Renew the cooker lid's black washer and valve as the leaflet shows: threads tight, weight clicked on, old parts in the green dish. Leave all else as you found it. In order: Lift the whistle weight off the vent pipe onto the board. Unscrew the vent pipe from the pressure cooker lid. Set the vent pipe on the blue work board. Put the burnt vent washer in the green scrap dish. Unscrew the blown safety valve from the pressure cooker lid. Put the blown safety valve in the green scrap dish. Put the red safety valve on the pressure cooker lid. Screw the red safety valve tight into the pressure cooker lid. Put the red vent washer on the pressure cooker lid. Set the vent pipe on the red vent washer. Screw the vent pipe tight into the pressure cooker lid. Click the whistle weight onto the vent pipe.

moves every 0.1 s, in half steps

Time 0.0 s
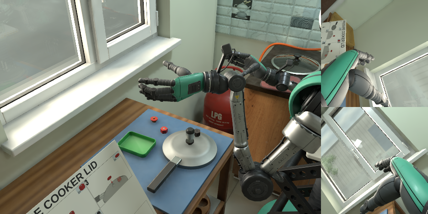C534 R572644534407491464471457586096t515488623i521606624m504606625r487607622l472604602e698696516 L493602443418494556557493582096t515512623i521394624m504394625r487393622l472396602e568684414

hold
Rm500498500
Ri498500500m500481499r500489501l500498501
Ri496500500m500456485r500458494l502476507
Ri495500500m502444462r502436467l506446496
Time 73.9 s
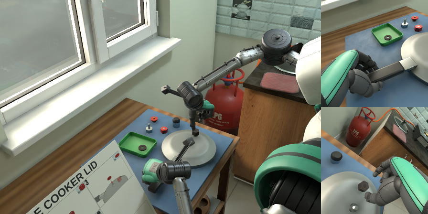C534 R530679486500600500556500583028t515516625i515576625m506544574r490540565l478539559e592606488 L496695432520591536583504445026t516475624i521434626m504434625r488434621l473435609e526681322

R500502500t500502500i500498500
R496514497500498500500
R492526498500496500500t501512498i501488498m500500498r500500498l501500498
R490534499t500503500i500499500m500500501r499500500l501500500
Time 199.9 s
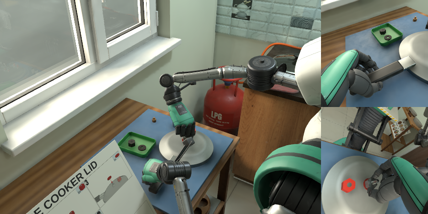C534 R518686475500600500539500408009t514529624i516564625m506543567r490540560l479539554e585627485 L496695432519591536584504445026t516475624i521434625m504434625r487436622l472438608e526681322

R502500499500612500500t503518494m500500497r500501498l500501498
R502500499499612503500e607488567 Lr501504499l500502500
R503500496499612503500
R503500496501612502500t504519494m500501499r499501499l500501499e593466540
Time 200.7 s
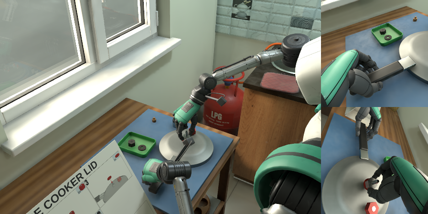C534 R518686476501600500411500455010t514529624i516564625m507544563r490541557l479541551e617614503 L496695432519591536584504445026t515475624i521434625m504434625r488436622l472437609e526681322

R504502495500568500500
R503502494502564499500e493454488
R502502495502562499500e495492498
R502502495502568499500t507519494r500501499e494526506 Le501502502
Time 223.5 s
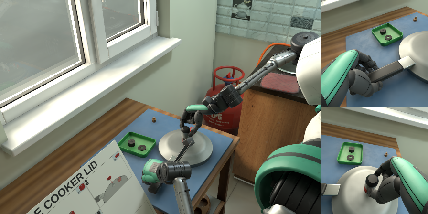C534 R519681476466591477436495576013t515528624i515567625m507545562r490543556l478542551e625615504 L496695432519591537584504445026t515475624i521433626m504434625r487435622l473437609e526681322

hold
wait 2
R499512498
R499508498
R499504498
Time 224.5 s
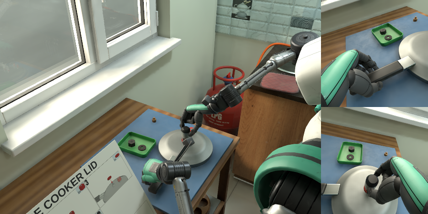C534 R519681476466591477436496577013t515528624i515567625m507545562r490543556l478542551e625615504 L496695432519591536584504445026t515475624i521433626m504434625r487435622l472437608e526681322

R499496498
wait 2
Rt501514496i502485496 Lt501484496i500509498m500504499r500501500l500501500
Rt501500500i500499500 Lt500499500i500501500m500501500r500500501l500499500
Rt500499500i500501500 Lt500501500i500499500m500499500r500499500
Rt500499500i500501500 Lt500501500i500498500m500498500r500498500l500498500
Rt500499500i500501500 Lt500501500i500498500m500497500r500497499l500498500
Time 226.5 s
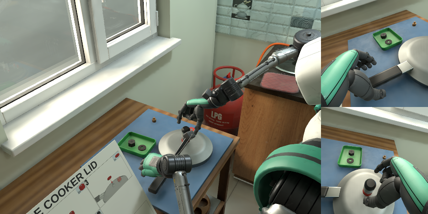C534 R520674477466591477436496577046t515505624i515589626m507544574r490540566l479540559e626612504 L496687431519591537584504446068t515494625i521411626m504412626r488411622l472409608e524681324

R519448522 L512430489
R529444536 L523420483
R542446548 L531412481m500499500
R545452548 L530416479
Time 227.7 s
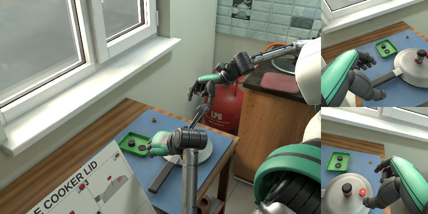C534 R531658489466591477436496576047t515504624i515589626m507544574r490540566l479540559e645609504 L504662426519591536584504445069t515495625i521411626m504411626r488411622l472409608e515676330

hold
hold
hold
hold
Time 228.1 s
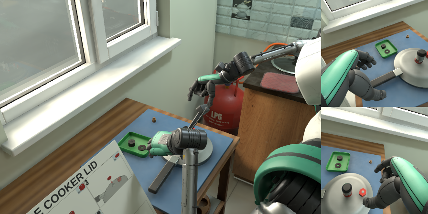C534 R531658489466591477436496576047t515504624i515589626m507544574r490540566l479540559e645609504 L504662426519591536584504445069t515495625i521411626m504411626r488411622l472409608e515676330

done
